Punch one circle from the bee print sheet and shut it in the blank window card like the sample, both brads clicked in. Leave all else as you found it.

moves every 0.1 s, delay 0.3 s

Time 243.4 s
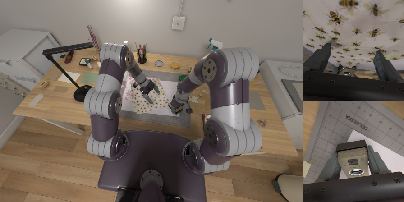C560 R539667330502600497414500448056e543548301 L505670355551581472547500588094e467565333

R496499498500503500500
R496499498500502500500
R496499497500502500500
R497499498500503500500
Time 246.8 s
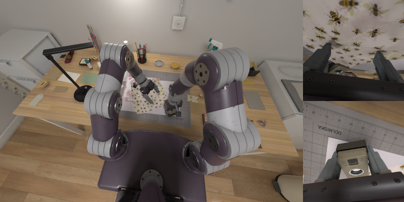C560 R529667325502600493405500468056e537548299 L505670355551581472547500588094e467565333

hold
hold
R499499500
R499499501501500500500
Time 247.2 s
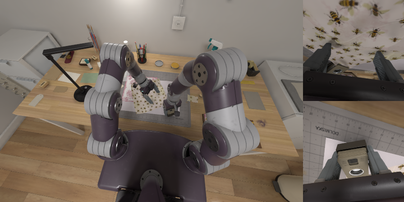C560 R528667325503600492405500469056e536548299 L505670355552581472547500588094e467565333

R499500502
R499500502501501500500
R499499502
R499499502501500500500
R499499502502500501500
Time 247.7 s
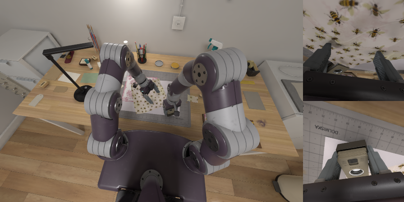C560 R528667326503600492405500469056e536548300 L505670355552581472547500588094e467565333

R499500502
R499500501
hold
hold
